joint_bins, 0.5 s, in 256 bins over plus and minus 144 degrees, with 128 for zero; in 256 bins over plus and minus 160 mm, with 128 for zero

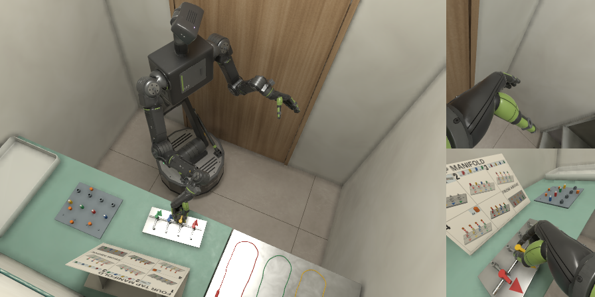R joints 33 19 -8 81 -37 -101 132, 557 -476 74, 58 -45 -68, -61 -79 0, 3, tips 15 34 124, 16 60 125, 7 45 63, -10 43 56, -22 41 51. L joints 15 13 -3 131 -13 -87 98, 522 279 183, 82 -30 -49, -29 -95 9, 96, tips 15 12 123, 21 -106 124, 4 -106 125, -13 -107 122, -28 -104 102. Torso joints 471. Base. Camera 1002 -687 1542, -35 36 -86, 68 73 3

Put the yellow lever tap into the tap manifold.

128 128 128 127 128 129 128 0 128 128 128 128 128 128 128 128 128 128 128 128 128 128 128 128 128 128 128 128 128 128 255 128 128 128 128 128 128 128 128 128 128 128 128 128 128 128 128 128 128 128
